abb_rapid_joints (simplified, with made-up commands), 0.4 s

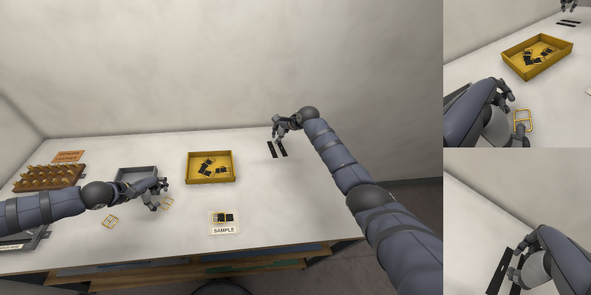R joints 51 25 -33 61 42 -63 9, 718 -249 73, -3 11 -99, 99 10 -2, 13, tips 15 27 124, 15 66 126, 6 44 74, -10 41 66, -21 39 60. L joints 59 73 -95 118 47 -23 61, 434 212 38, -10 -42 -90, -98 22 0, 28, tips 16 -17 107, 16 -76 108, 6 -44 74, -10 -40 66, -22 -39 60. Torso joints 768. Base. Head 0 46. Camera 131 0 621, 69 0 -72, 0 -100 0
T_ROB_R: MoveAbsJ [51.2,24.9,-33.1,60.6,42.0,-62.9,9.3], v10, fine, tool0;
T_ROB_R: g_MoveTo 12.6;
T_ROB_R: Set_thumb [14.7,27.3,124.0];
T_ROB_R: Set_index [15.2,66.1,125.6];
T_ROB_R: Set_middle [6.2,43.8,73.9];
T_ROB_R: Set_ring [-9.7,40.7,65.6];
T_ROB_R: Set_little [-21.4,38.7,59.9];
T_ROB_L: MoveAbsJ [58.7,73.2,-94.5,118.4,47.0,-22.7,60.6], v10, fine, tool0;
T_ROB_L: g_MoveTo 27.9;
T_ROB_L: Set_thumb [16.0,-17.0,106.8];
T_ROB_L: Set_index [16.1,-76.0,108.0];
T_ROB_L: Set_middle [6.5,-43.7,73.7];
T_ROB_L: Set_ring [-9.9,-40.4,65.7];
T_ROB_L: Set_little [-21.5,-39.0,59.8];
Set_torso [768.1];
Set_base [0.0,0.0,0.0];
Set_head [0.0,46.1];

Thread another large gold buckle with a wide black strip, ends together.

T_ROB_R: MoveAbsJ [51.2,25.0,-33.1,60.8,41.9,-63.0,9.3], v10, fine, tool0;
T_ROB_R: Set_thumb [14.4,27.6,123.9];
T_ROB_R: Set_index [14.7,66.2,124.9];
T_ROB_R: Set_middle [6.1,43.7,74.0];
T_ROB_R: Set_ring [-9.8,40.7,65.7];
T_ROB_R: Set_little [-21.3,38.7,59.9];
T_ROB_L: MoveAbsJ [75.1,70.2,-109.6,111.1,96.2,-19.9,5.8], v200, fine, tool0;
T_ROB_L: Set_thumb [16.8,-16.3,106.9];
T_ROB_L: Set_index [16.1,-76.2,108.1];
T_ROB_L: Set_middle [6.5,-43.7,73.4];
T_ROB_L: Set_ring [-9.9,-40.4,65.2];
T_ROB_L: Set_little [-20.9,-38.8,59.6];
